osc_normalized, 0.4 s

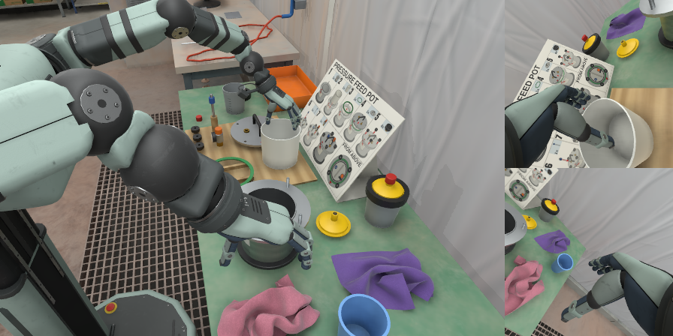R 468 -315 355, -1 0 -100, 100 0 -1, 81, tips 13 -10 103, 18 89 104, 3 90 105, -11 90 102. L 626 293 165, 1 2 -100, -87 49 0, 75, tips 13 5 105, 18 -83 106, 3 -83 105, -10 -84 102. Camera 427 -577 719, 9 77 -63, 99 -14 -3

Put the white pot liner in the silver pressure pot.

[-0.001, 0.007, 0.002, 0.000, 0.000, 0.000, -1.00, 0.000, 0.000, 0.000, 0.000, 0.000, 0.000, 0.000, 0.000, 0.000, 0.000, 0.000, 0.000, -0.020, 0.118, -0.277, 0.000, 0.000, 0.000, -0.85, 0.000, 0.000, 0.000, 0.000, 0.000, 0.000, 0.000, 0.000, 0.000, 0.000, 0.000, 0.000]
